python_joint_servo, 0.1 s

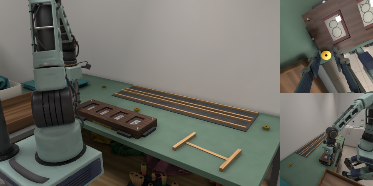R joints -53 23 -8 109 4 47 54, 343 332 61, 1 1 -100, -19 -98 -1, 37. Torso joints 258. Base. Camera -336 -601 512, 73 58 -35, 61 -79 -3
arm.servo_j([-0.927, 0.404, -0.137, 1.908, 0.075, 0.826, 0.938])
arm.gripper.move(0.037)
torso.move(0.258)
base.move(0.000, 0.000, 0.000)

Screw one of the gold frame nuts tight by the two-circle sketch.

arm.servo_j([-0.847, 0.399, -0.037, 1.910, 0.016, 0.821, 0.536])
